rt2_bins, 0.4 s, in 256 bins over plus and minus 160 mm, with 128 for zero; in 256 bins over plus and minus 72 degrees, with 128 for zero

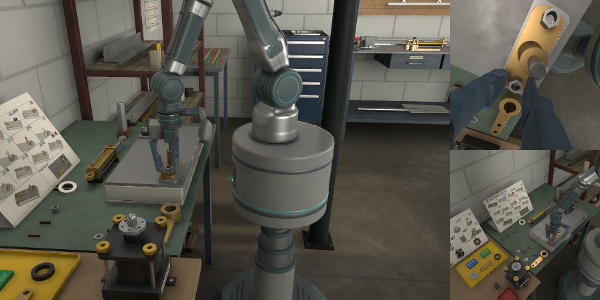R 332 214 930, 0 -1 -100, -98 -21 0, 28. Base. Camera 69 1198 1441, 10 -91 -41, -99 -11 0

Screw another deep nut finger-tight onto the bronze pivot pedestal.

0 133 124 126 128 128 208 176 128 128 128
